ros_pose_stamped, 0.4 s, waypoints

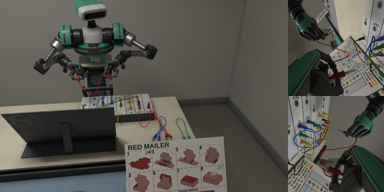R 593 -99 256, 89 9 -44, -9 100 2, 2, tips 18 34 106, 18 57 107, 7 45 62, -10 43 56, -22 42 51. L 596 97 258, 90 -7 -43, 8 100 0, 2, tips 19 -34 106, 20 -56 108, 6 -45 62, -10 -43 56, -22 -42 51. Base. Camera 2076 53 924, -86 15 -48, 17 98 0
right_pose: {position: {x: 0.5929, y: -0.0992, z: 0.2565}, orientation: {x: -0.032, y: 0.848, z: 0.030, w: 0.528}}
right_gripper: {position: 0.0023}
right_thumb: {thumb_x: 0.0177, thumb_y: 0.0338, thumb_z: 0.1063}
right_index: {index_x: 0.0185, index_y: 0.0573, index_z: 0.1074}
right_middle: {middle_x: 0.0065, middle_y: 0.0451, middle_z: 0.0623}
right_ring: {ring_x: -0.0098, ring_y: 0.0435, ring_z: 0.0556}
right_little: {little_x: -0.0219, little_y: 0.0422, little_z: 0.0507}
left_pose: {position: {x: 0.5964, y: 0.0972, z: 0.2582}, orientation: {x: 0.033, y: 0.845, z: -0.021, w: 0.534}}
left_gripper: {position: 0.0020}
left_thumb: {thumb_x: 0.0188, thumb_y: -0.0336, thumb_z: 0.1065}
left_index: {index_x: 0.0202, index_y: -0.0563, index_z: 0.1085}
left_middle: {middle_x: 0.0063, middle_y: -0.0448, middle_z: 0.0623}
left_ring: {ring_x: -0.0103, ring_y: -0.0427, ring_z: 0.0556}
left_little: {little_x: -0.0220, little_y: -0.0421, little_z: 0.0510}
base: {forward: 0.0000, left: 0.0000, turn_left: 0.000}

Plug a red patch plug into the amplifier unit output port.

right_pose: {position: {x: 0.5945, y: -0.0968, z: 0.2557}, orientation: {x: -0.032, y: 0.848, z: 0.029, w: 0.528}}
right_gripper: {position: 0.0000}
right_thumb: {thumb_x: 0.0181, thumb_y: 0.0380, thumb_z: 0.1041}
right_index: {index_x: 0.0195, index_y: 0.0518, index_z: 0.1043}
right_middle: {middle_x: 0.0066, middle_y: 0.0451, middle_z: 0.0624}
right_ring: {ring_x: -0.0099, ring_y: 0.0437, ring_z: 0.0556}
right_little: {little_x: -0.0216, little_y: 0.0422, little_z: 0.0507}
left_pose: {position: {x: 0.5980, y: 0.0994, z: 0.2569}, orientation: {x: 0.033, y: 0.845, z: -0.023, w: 0.533}}
left_gripper: {position: 0.0000}
left_thumb: {thumb_x: 0.0207, thumb_y: -0.0436, thumb_z: 0.1015}
left_index: {index_x: 0.0205, index_y: -0.0448, index_z: 0.1016}
left_middle: {middle_x: 0.0063, middle_y: -0.0449, middle_z: 0.0622}
left_ring: {ring_x: -0.0106, ring_y: -0.0422, ring_z: 0.0560}
left_little: {little_x: -0.0213, little_y: -0.0413, little_z: 0.0513}
base: {forward: -0.0275, left: -0.0168, turn_left: -0.063}
